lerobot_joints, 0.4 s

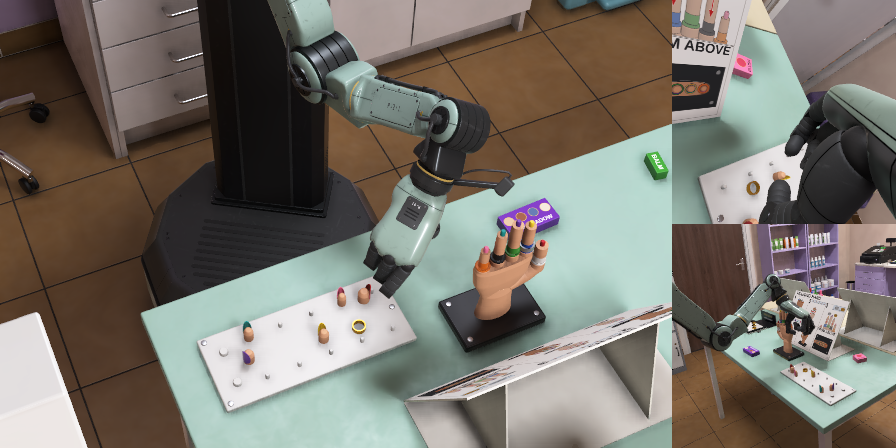R joints -46 32 88 -38 -108 48, 576 342 162, -8 -14 -99, 93 -37 -2, 18, tips 23 30 128, 23 82 130, 8 52 90, -13 48 80. Torso joints 669. Base. Camera 1562 367 1562, -60 -8 -79, -14 99 1
{"j1.pos": -45.6, "j2.pos": 31.8, "j3.pos": 87.8, "j4.pos": -38.1, "j5.pos": -107.8, "j6.pos": 48.3, "grip.pos": 15, "thumb_x.pos": 22.6, "thumb_y.pos": 30.2, "thumb_z.pos": 128.4, "index_x.pos": 23.1, "index_y.pos": 81.8, "index_z.pos": 130.4, "middle_x.pos": 7.8, "middle_y.pos": 52.4, "middle_z.pos": 89.6, "ring_x.pos": -13.3, "ring_y.pos": 48.1, "ring_z.pos": 79.6, "t1.pos": 669.1, "forward.pos": 0.0, "left.pos": 0.0, "turn_left.pos": 0.0}

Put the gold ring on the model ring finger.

{"j1.pos": -42.8, "j2.pos": 29.4, "j3.pos": 82.9, "j4.pos": -39.5, "j5.pos": -104.7, "j6.pos": 56.3, "grip.pos": 16, "thumb_x.pos": 22.1, "thumb_y.pos": 30.2, "thumb_z.pos": 128.7, "index_x.pos": 23.2, "index_y.pos": 81.9, "index_z.pos": 130.4, "middle_x.pos": 7.8, "middle_y.pos": 52.5, "middle_z.pos": 89.6, "ring_x.pos": -13.3, "ring_y.pos": 47.9, "ring_z.pos": 79.5, "t1.pos": 669.1, "forward.pos": 0.0, "left.pos": 0.0, "turn_left.pos": 0.0}
